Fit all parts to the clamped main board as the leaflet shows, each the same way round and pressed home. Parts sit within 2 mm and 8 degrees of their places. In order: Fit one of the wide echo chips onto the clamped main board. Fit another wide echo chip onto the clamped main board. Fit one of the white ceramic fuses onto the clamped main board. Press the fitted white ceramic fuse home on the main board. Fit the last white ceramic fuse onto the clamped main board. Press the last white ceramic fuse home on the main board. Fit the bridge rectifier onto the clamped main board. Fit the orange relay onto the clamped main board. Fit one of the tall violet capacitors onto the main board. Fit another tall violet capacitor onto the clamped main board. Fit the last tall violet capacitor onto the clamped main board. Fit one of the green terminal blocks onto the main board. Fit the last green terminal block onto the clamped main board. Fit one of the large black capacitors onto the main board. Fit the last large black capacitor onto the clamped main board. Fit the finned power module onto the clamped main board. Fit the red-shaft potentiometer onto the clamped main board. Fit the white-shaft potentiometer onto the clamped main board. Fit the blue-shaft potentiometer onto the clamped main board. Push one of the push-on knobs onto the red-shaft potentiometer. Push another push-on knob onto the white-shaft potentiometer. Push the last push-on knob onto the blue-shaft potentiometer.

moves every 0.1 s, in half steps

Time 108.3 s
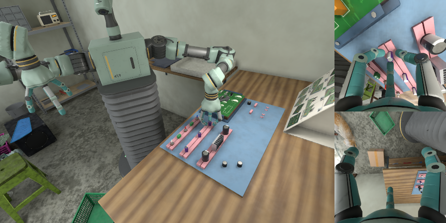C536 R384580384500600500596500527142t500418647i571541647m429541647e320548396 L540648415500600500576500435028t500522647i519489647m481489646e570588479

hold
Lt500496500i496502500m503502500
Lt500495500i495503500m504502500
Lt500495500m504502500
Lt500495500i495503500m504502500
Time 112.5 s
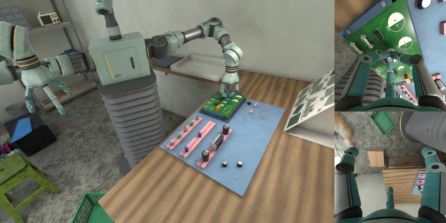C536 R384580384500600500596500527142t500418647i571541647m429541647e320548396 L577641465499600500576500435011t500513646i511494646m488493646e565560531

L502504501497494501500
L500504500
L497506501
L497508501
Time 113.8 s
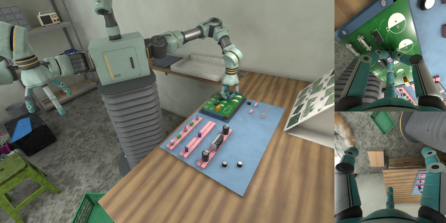C536 R383580384500600500596500527142t500418647i571541647m429541647e320548396 L577644465500600498578499437010t500512646i511494646m488493645e565560530

Lt500485492i480511487m518511488
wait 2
L497508501t500492496i490506494m510506495
L497504501t500501500i500500501m500501500
L497500501t500502500i501500500m499500500
L499498502t500502500i502499500m498499500
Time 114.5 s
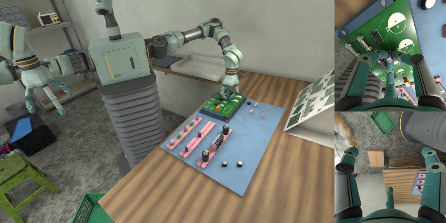C536 R384580384500600500596500527142t500418647i571541647m429541647e320548396 L577645464499600499578500437014t500514646i513493646m487492646e566560530

L499494502t500503500i502499499m497498500
L498490504t500506500i505497500m495497500
L497482503t500506500i505497500m495497500
L496472500m497499501
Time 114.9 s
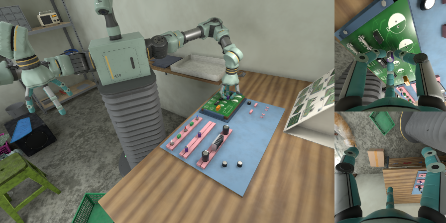C536 R384580384500600500596500527142t500418647i571541647m429541647e320548396 L577643465499600499577500437025t500520646i517490646m482489645e565560530

L489456489m499499501
L479442476500498500500t500501501
L455446445500496500500
L431458416500494500500
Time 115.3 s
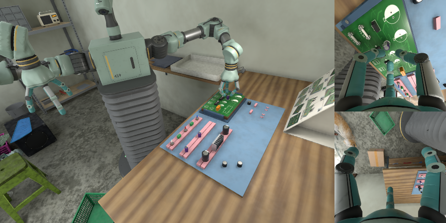C536 R384580384500600500596500527142t500418647i571541647m429541647e320548396 L573635459499600499578500438028t500522647i519489646m481489646e566559530

L412474393500494500500
L404486381500494500500
L401492378500492500500
L399496377500492500500
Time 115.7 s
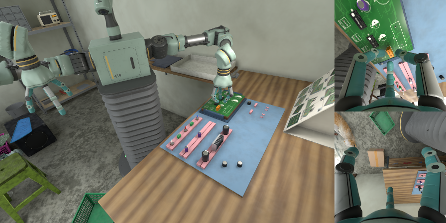C536 R384580384500600500596500527142t500418647i571541647m429541647e320548396 L558633440499600499581500441028t500522647i519489646m481489646e572569513

L399496377501492498500e514568339
L399496377501492498500
L400496375501492498500
L401496378500492500500
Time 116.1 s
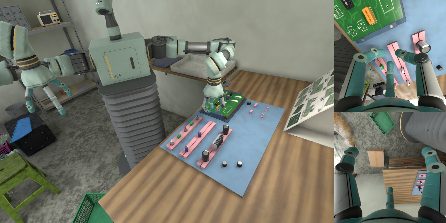C536 R384580384500600500596500527142t500418647i571541647m429541647e320548396 L541633419500600500583500445028t500522647i519489646m481489646e573579486

L405500383500494500500
L410502392500494500500
L420506405500494500500
L434512419
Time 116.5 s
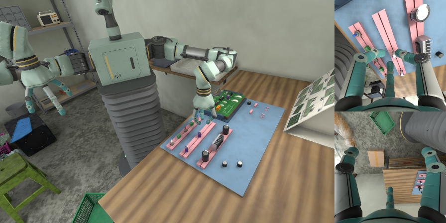C536 R384580384500600500596500527142t500418647i571541647m429541647e320548396 L527634402500600500585500448028t500522647i519489646m481489646e567584462

L457528448
L476538473
L492538493
L499528502
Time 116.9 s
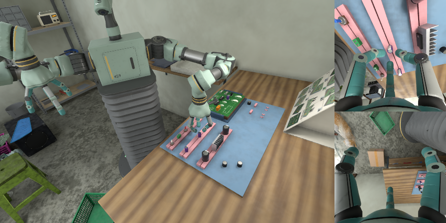C536 R384580384500600500596500527142t500418647i571541647m429541647e320548396 L523640396500600500586500448028t500522647i519489646m481489646e562588454

L501516503
hold
L499502502
hold
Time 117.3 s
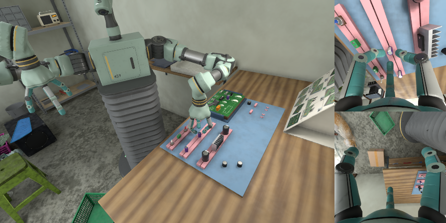C536 R384580384500600500596500527142t500418647i571541647m429541647e320548396 L523641396500600500586500448028t500522647i519489646m481489646e562589455

hold
hold
L499504502
L499512502
L499524502
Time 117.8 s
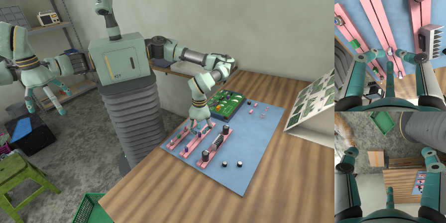C536 R384580384500600500596500527142t500418647i571541647m429541647e320548396 L523643396500600500586500448028t500522647i519489646m481489646e562590455

L501530503500502500500
L501528503
L501520503
L499510502
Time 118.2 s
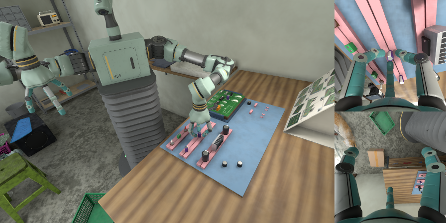C536 R384580384500600500596500527142t500418647i571541647m429541647e320548396 L523647396500600500585500447028t500522647i519489646m481489646e562592455

hold
hold
hold
Lt500495499i497502500m503502500
Lm504503500
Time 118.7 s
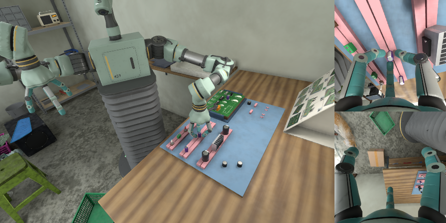C536 R384580384500600500596500527142t500418647i571541647m429541647e320548396 L523648396500600500585500447024t500519646i517490646m483490646e562593455

Lt500495500i497502500
Lt500496500i497502500m504503500
Lt500496500i497502500m504502500
Lt500496500i496502500m504502500
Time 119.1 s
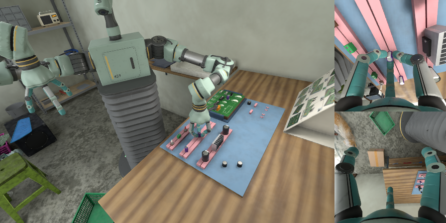C536 R384580384500600500596500527142t500418647i571541647m429541647e320548396 L523648396500600500585500447014t500514646i514492646m487493647e562593455

Lt500496500i496502500m504502500
Lt500498499i497502498m504502498
Lt500492496i489506494m512507493
Lt500486492i482510489m518511488
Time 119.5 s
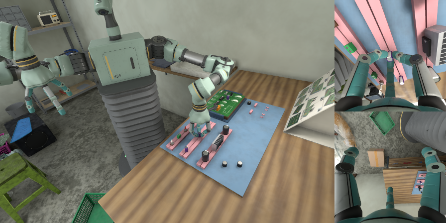C536 R384580384500600500596500527142t500418647i571541647m429541647e320548396 L523648396500600500585500447011t500513646i513493646m489494646e562593455

L499496502t500485491i481510488m519511487
L499486502
L500472504t500486492i482510488
L508448512
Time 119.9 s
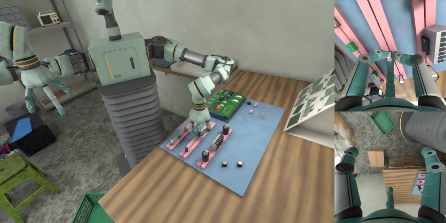C536 R384580384500600500596500527142t500418647i571541647m429541647e320548396 L523646397500600500585500448010t500512646i512493646m489494646e562592455

L518428525
L542424556
L564434587
L586454613
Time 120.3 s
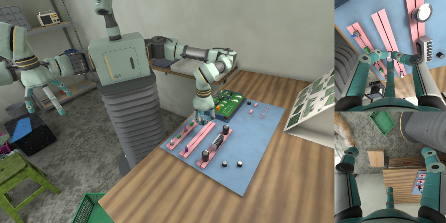C536 R384580384500600500596500527142t500418647i571541647m429541647e320548396 L530634406500600500585500448010t500512646i512493646m489494646e567585463

L596472625
L600488631
L599494633
L599498633502498501500
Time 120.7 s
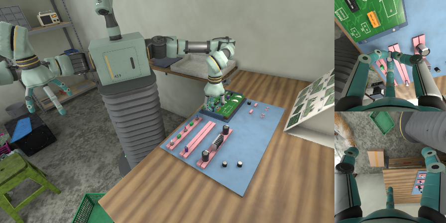C536 R384580384500600500596500527142t500418647i571541647m429541647e320548396 L547632427500600500585500448010t500512646i512493646m489494646e573578489

L598496631
L595498627
L591500621501498498500
L581504609
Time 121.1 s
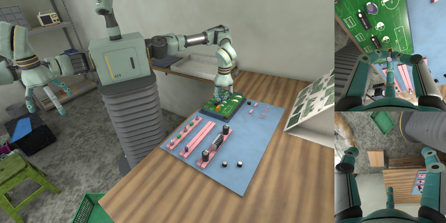C536 R384580384500600500596500527142t500418647i571541647m429541647e320548396 L563633447499600500586501448010t500512646i512493646m489494646e571568514

L568512593
L545526564
L524538536
L509538515
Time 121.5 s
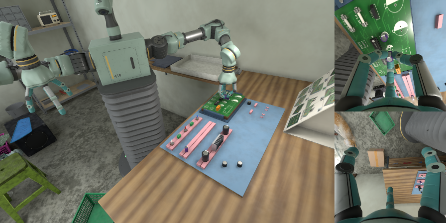C536 R384580384500600500596500527142t500418647i571541647m429541647e320548396 L570637457500600500586500449010t500512646i512493646m489494646e568562525

L502528505
L499516502
L497506501
hold
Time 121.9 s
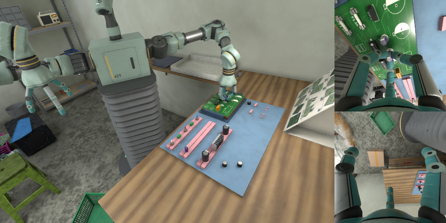C536 R384580384500600500596500527142t500418647i571541647m429541647e320548396 L571641457500600500586500449010t500512646i512493646m489494646e568562525

hold
hold
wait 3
L499502502500500504500
L499504502501500507500
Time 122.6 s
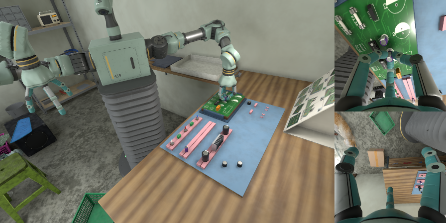C536 R384580384500600500596500527142t500418647i571541647m429541647e320548396 L570641457499600501586501449010t500512646i512493646m489494646e568562525

L499506502
L500506500
L499506502
L499508502
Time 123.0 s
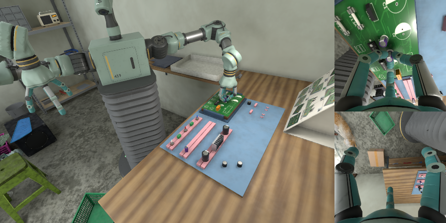C536 R384580384500600500596500527142t500418647i571541647m429541647e320548396 L571643457497600501586503449010t500512646i512493646m489494646e568563524

hold
L497502501
hold
hold
L497504501
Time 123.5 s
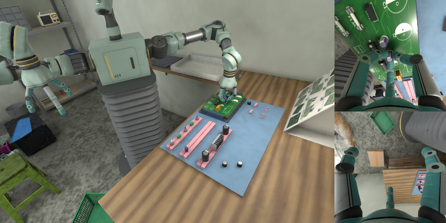C536 R384580384500600500596500527142t500418647i571541647m429541647e320548396 L571643457497600501586503449010t500512646i512493646m489494646e568563524

L497510501
L497514501
L499518502
L499518502
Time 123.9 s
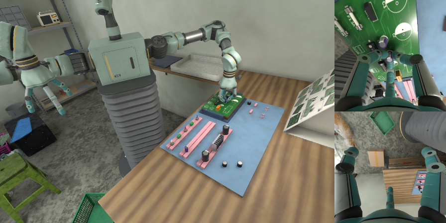C536 R383580384500600500596500527142t500418647i571541647m429541647e320548396 L571644457497600501586503449010t500512645i512493645m489494645e568563523

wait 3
L498508504t500493497i491505496m510506495
L498504504t500501500i499500500m501500500
L498500504t500502500i501499500m499499500
L498498504t500502500i502499500m498499500
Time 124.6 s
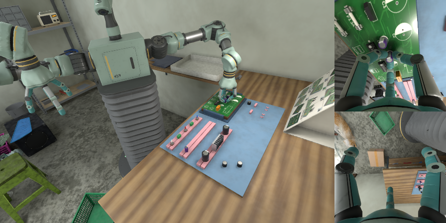C536 R384580384500600500596500527142t500418647i571541647m429541647e320548396 L571644457497600501586503449013t500514645i514492645m488493646e568563523

L499494502t500503500i503498500m497498500
L499490502t500506500i504497500m495497500
L497482501500500500500t500506501i504498501m495497501
L496472500i502499501
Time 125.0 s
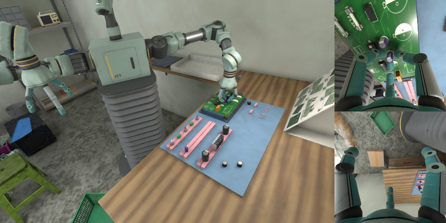C536 R384580384500600500596500527142t500418647i571541647m429541647e320548396 L571644457497600501586504449023t500519646i517490645m483490646e568563524

L487454488t500502501
L476442473500502500500
L451446441500504500500t500501500i501500500
L426460411500506500500
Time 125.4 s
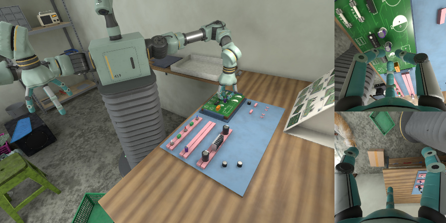C536 R384580384500600500596500527142t500418647i571541647m429541647e320548396 L567636453497600501585504448026t500521646i518490646m482489647e569564522

L407476389501508498500
L399488377499508497500
L396494373499508497500e515568342
L396496373498508499500e502562337
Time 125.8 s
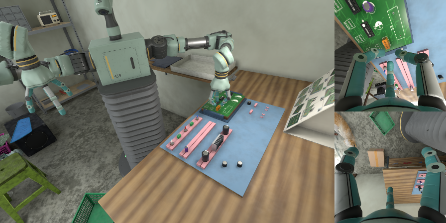C536 R384580384500600500596500527142t500418647i571541647m429541647e320548396 L552633434498600501583503444027t500522646i519489646m482489647e573575501

L395494375498508499500e488550329
L395496375499508497500e477540329
L395496375499508497500e464534330
L395498375499508497500e451528333
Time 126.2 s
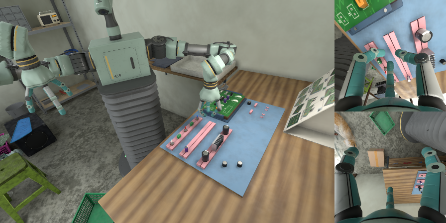C536 R384580384500600500596500527142t500418647i571541647m429541647e320548396 L535633413499600501580502441027t500522646i519489646m482489647e570582474

L395496375498508499500e440518340
L395498375498508499500
L400498379498508499500
L406500386498506499500
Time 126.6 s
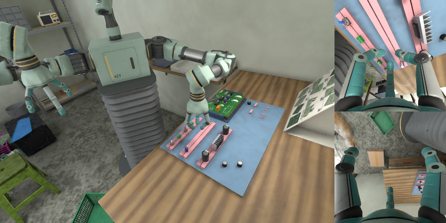C536 R384580384500600500596500527142t500418647i571541647m429541647e320548396 L518633392499600501578501437027t500522646i519489646m482489647e560585448

L415506401498506499500
L429512415
L452528444498504499500
L475538470
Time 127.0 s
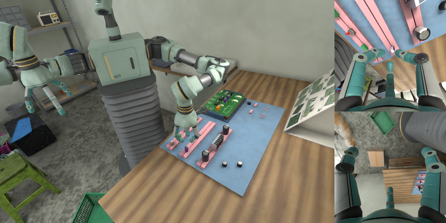C536 R383580384500600500596500527142t500418647i571541647m429541647e320548396 L506635377500600501576501435027t500522646i519489646m482489647e548585433

L492538493
L500528500
L499516502
L499508502
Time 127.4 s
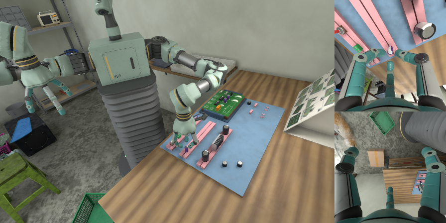C536 R384580384500600500596500527142t500418647i571541647m429541647e320548396 L505641376500600500576501434027t500522646i519489646m482489647e547589432

hold
hold
hold
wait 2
L503498503
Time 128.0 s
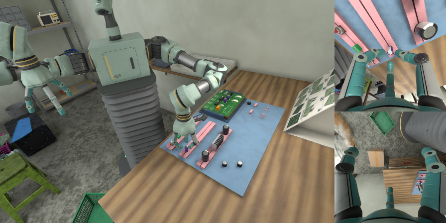C536 R383580384500600500596500527142t500418647i571541647m429541647e320548396 L505642376500600500575500434027t500522646i519489646m482489647e547589432

hold
hold
hold
L501504503
L501512503
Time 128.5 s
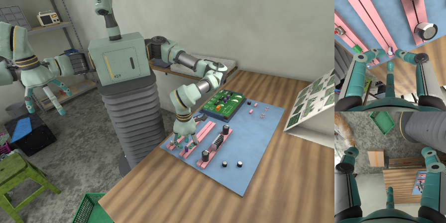C536 R383580384500600500596500527142t500418647i571541647m429541647e320548396 L505642376500600500575501434027t500522646i519489646m482489647e547589432

L503522503498502499500
L503530503
L503526503
L501520503
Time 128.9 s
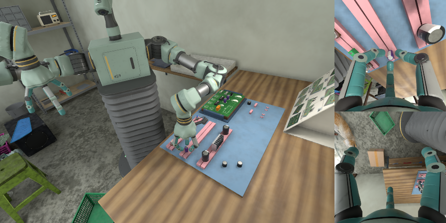C536 R384580384500600500596500527142t500418647i571541647m429541647e320548396 L505647376500600500575500434027t500522646i519489646m482489647e547592433

L501510503
hold
hold
hold
Lt500496500i497501500m504502500
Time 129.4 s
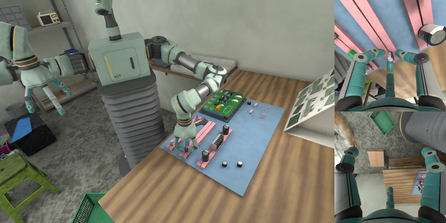C536 R383580384500600500596500527142t500418647i571541647m429541647e320548396 L505648376500600500575500434027t500521646i519489646m482489647e547593433

Li496502500m504503500
Lt500496500m505503500
Lt500496500i496502500m505503500
Lt500496500i496502500m505503500
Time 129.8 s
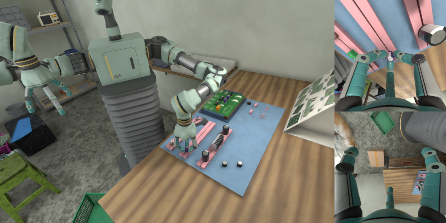C536 R383580384500600500596500527142t500418647i571541647m429541647e320548396 L505648376500600500575500434016t500516646i515492646m487493647e547593433

Lt500496500i496502500m505503499
Lt500500501i496502500m501501499
Lt500495497i493504496m508504495
Lt500489494i486508492m515509491
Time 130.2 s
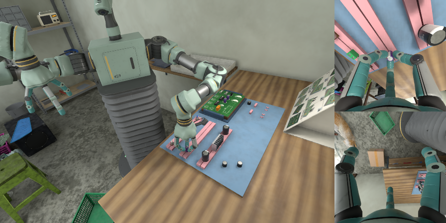C536 R383580384500600500596500527142t500418647i571541647m429541647e320548396 L505648376500600500575500434012t500514646i512493646m489494646e547593433

Lt500488494
L499496502t500489495m514508492
L499488502
L501474503t500490495i487507492
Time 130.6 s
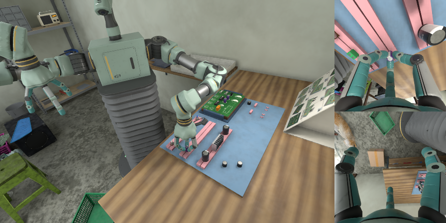C536 R384580384500600500596500527142t500418647i571541647m429541647e320548396 L505647376500600500575500434011t500514646i512493646m490494646e547593433

L505452509
L516434519
L537426547
L560432576
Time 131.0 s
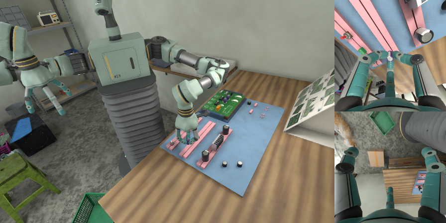C536 R383580384500600500596500527142t500418647i571541647m429541647e320548396 L509637380500600499575499434010t500514646i512493646m490494646e550587435

L577450603e573476592
L589468616t500489494i487508492m514508492e575486613
L595484623t500487493i485509490m516509490
L596492624t500486493i483510489m518510489
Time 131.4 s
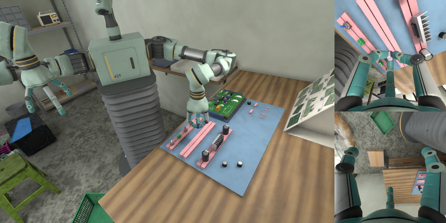C536 R384580384500600500596500527142t500418647i571541647m429541647e320548396 L523632398500600499575499434010t500513646i512493646m490494646e562584452

L596496625
L596498625t500490495i488508493m513508493
L594498625
L594498625
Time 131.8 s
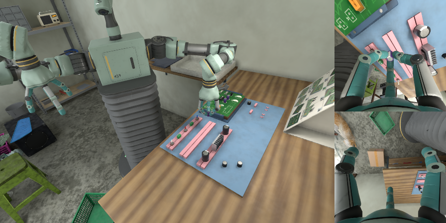C536 R384580384500600500596500527142t500418647i571541647m429541647e320548396 L539632418500600499575500434010t500514646i512493646m490494646e571581477

L594498625m513508492
L595498623502498501500
L590500619
L583502609
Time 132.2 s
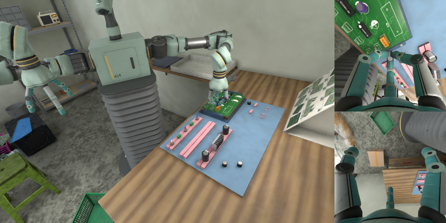C536 R384580384500600500596500527142t500418647i571541647m429541647e320548396 L555633438499600500575500434010t500514646i512493646m490494646e573573503

L573506597
L560514581501500498500
L539528553
L518538529
